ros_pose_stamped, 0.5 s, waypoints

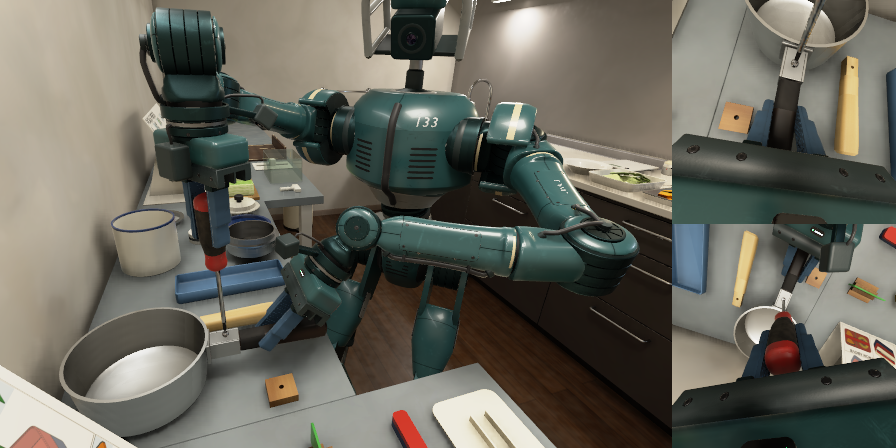R 565 -79 1084, 0 0 -100, 13 99 0, 29. L 517 -38 909, 49 -46 -74, -68 -73 1, 27. Base. Camera 859 244 1280, -82 -41 -40, -47 88 3
right_pose: {position: {x: 0.5650, y: -0.0791, z: 1.0841}, orientation: {x: -0.067, y: -0.998, z: 0.000, w: 0.001}}
right_gripper: {position: 0.0291}
left_pose: {position: {x: 0.5173, y: -0.0380, z: 0.9088}, orientation: {x: 0.868, y: -0.340, z: 0.335, w: 0.134}}
left_gripper: {position: 0.0272}
base: {forward: 0.0000, left: 0.0000, turn_left: 0.000}

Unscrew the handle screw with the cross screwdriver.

right_pose: {position: {x: 0.5608, y: -0.0831, z: 1.0841}, orientation: {x: -0.602, y: -0.798, z: 0.000, w: 0.001}}
right_gripper: {position: 0.0012}
left_pose: {position: {x: 0.5173, y: -0.0381, z: 0.9087}, orientation: {x: 0.868, y: -0.340, z: 0.335, w: 0.135}}
left_gripper: {position: 0.0000}
